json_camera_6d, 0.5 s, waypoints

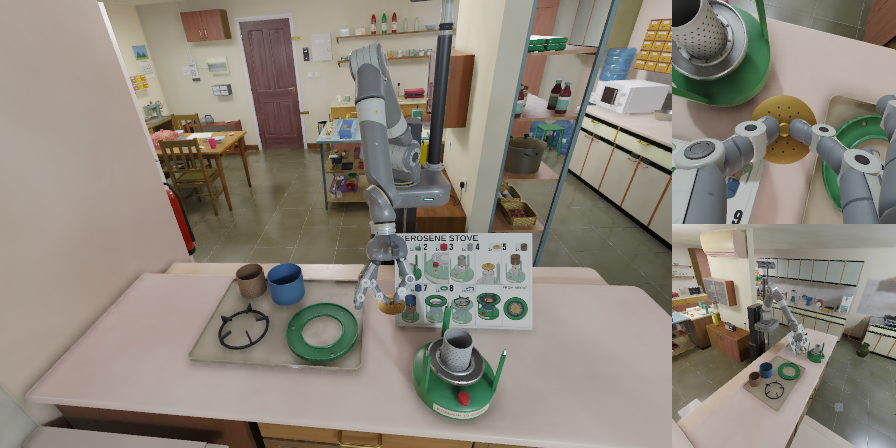R 154 201 907, 10 99 1, -99 10 -3, 8, tips 0 -16 175, 30 96 176, 0 15 178, -30 94 176. Base. Camera 1761, -7 -86 -51
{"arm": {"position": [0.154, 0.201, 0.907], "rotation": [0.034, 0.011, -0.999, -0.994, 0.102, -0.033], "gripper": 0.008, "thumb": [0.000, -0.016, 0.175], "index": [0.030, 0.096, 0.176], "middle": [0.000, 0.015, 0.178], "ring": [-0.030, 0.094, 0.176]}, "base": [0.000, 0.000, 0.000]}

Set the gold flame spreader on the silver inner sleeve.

{"arm": {"position": [0.268, 0.210, 0.786], "rotation": [-0.028, 0.012, -1.000, -0.998, 0.061, 0.029], "gripper": 0.000, "thumb": [0.000, -0.006, 0.172], "index": [0.030, 0.096, 0.176], "middle": [0.000, -0.002, 0.171], "ring": [-0.030, 0.094, 0.176]}, "base": [0.000, 0.000, 0.000]}
